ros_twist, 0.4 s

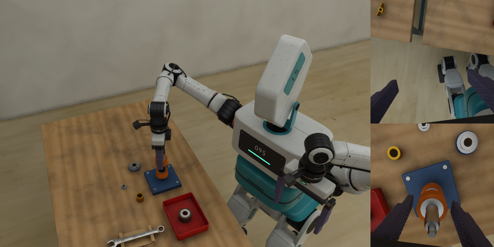R 351 -329 128, 0 0 -100, -68 -73 0, 70. L 279 247 300, 0 0 -100, 0 -100 0, 128. Base. Camera 924 501 1129, -50 -59 -63, -76 65 0

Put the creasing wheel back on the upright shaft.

right_twist: {linear: {x: 0.000, y: 0.000, z: 0.036}, angular: {x: 0.00, y: 0.00, z: 0.00}}
right_gripper: {position: 0.070}
left_twist: {linear: {x: 0.000, y: 0.000, z: 0.000}, angular: {x: 0.00, y: 0.00, z: 0.00}}
left_gripper: {position: 0.128}
cmd_vel: {linear: {x: 0.000, y: 0.000}, angular: {z: 0.000}}
